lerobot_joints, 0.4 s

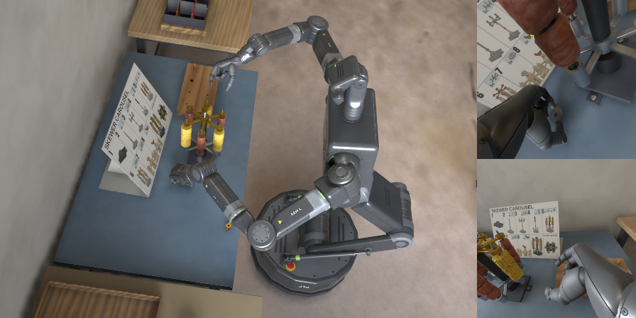R joints 91 74 -76 117 78 -43 73, 529 -216 190, 12 68 -72, 99 -17 0, 31, tips 14 15 124, 15 78 126, 7 44 74, -10 40 66, -22 39 59. L joints 71 38 -65 89 58 -61 17, 609 143 3, -1 0 -100, -86 50 1, 16, tips 17 -25 107, 17 -67 108, 6 -44 63, -10 -42 57, -22 -41 52. Torso joints 184. Base. Camera 463 1163 1626, -3 -58 -81, -99 -11 11
{"right_j1.pos": 91.3, "right_j2.pos": 73.7, "right_j3.pos": -75.8, "right_j4.pos": 117.2, "right_j5.pos": 78.3, "right_j6.pos": -43.1, "right_j7.pos": 73.4, "right_grip.pos": 32, "right_thumb_x.pos": 14.4, "right_thumb_y.pos": 15.0, "right_thumb_z.pos": 124.4, "right_index_x.pos": 14.6, "right_index_y.pos": 78.2, "right_index_z.pos": 125.6, "right_middle_x.pos": 6.7, "right_middle_y.pos": 43.9, "right_middle_z.pos": 74.0, "right_ring_x.pos": -9.6, "right_ring_y.pos": 40.1, "right_ring_z.pos": 65.6, "right_little_x.pos": -21.6, "right_little_y.pos": 38.8, "right_little_z.pos": 59.1, "left_j1.pos": 71.3, "left_j2.pos": 37.6, "left_j3.pos": -65.1, "left_j4.pos": 88.7, "left_j5.pos": 57.8, "left_j6.pos": -60.5, "left_j7.pos": 17.0, "left_grip.pos": 16, "left_thumb_x.pos": 17.2, "left_thumb_y.pos": -24.9, "left_thumb_z.pos": 106.8, "left_index_x.pos": 17.3, "left_index_y.pos": -66.9, "left_index_z.pos": 107.6, "left_middle_x.pos": 6.5, "left_middle_y.pos": -44.1, "left_middle_z.pos": 63.3, "left_ring_x.pos": -10.2, "left_ring_y.pos": -41.6, "left_ring_z.pos": 56.8, "left_little_x.pos": -21.7, "left_little_y.pos": -41.3, "left_little_z.pos": 51.7, "t1.pos": 184.0, "forward.pos": 0.0, "left.pos": 0.0, "turn_left.pos": 0.0}

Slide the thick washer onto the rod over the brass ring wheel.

{"right_j1.pos": 91.3, "right_j2.pos": 73.8, "right_j3.pos": -75.8, "right_j4.pos": 117.3, "right_j5.pos": 78.2, "right_j6.pos": -43.0, "right_j7.pos": 73.5, "right_grip.pos": 33, "right_thumb_x.pos": 14.5, "right_thumb_y.pos": 15.2, "right_thumb_z.pos": 124.4, "right_index_x.pos": 14.6, "right_index_y.pos": 78.2, "right_index_z.pos": 125.6, "right_middle_x.pos": 6.7, "right_middle_y.pos": 44.0, "right_middle_z.pos": 74.1, "right_ring_x.pos": -9.6, "right_ring_y.pos": 40.2, "right_ring_z.pos": 65.4, "right_little_x.pos": -21.1, "right_little_y.pos": 38.8, "right_little_z.pos": 58.3, "left_j1.pos": 78.9, "left_j2.pos": 37.9, "left_j3.pos": -61.5, "left_j4.pos": 91.4, "left_j5.pos": 63.0, "left_j6.pos": -70.2, "left_j7.pos": 17.4, "left_grip.pos": 1, "left_thumb_x.pos": 17.2, "left_thumb_y.pos": -31.9, "left_thumb_z.pos": 103.8, "left_index_x.pos": 18.4, "left_index_y.pos": -59.9, "left_index_z.pos": 104.8, "left_middle_x.pos": 6.5, "left_middle_y.pos": -44.3, "left_middle_z.pos": 62.9, "left_ring_x.pos": -10.6, "left_ring_y.pos": -42.0, "left_ring_z.pos": 56.6, "left_little_x.pos": -21.7, "left_little_y.pos": -42.3, "left_little_z.pos": 50.7, "t1.pos": 184.2, "forward.pos": 0.1, "left.pos": 0.0, "turn_left.pos": 0.0}
